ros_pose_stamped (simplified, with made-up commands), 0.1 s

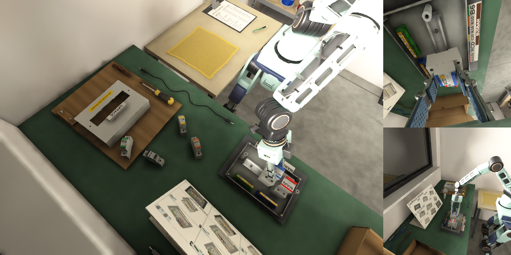R 511 219 120, 0 50 -87, -100 -1 0, 43. Base. Camera 830 46 755, -36 -23 -91, -63 77 6
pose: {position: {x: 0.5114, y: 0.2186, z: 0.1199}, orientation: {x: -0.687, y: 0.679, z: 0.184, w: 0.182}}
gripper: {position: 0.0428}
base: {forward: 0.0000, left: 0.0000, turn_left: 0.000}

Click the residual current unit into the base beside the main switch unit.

pose: {position: {x: 0.5109, y: 0.2181, z: 0.1153}, orientation: {x: -0.686, y: 0.680, z: 0.183, w: 0.183}}
gripper: {position: 0.0337}
base: {forward: -0.0001, left: -0.0001, turn_left: 0.000}
